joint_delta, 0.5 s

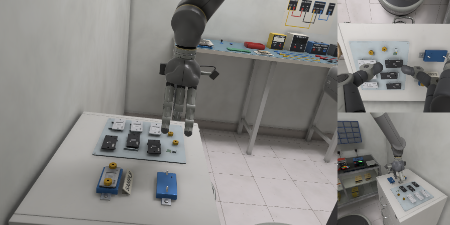R joints 3 38 4 110 -15 38 -101, 572 6 125, 0 0 -100, -10 99 0, 42, tips 0 -38 162, 30 125 157, 0 28 161, -30 125 157. Torso joints 766. Camera 529 762 463, 8 -91 -40, -98 -14 12

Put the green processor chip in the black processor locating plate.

R497549502482498461507493t500502497i500499500m500498499r500499500
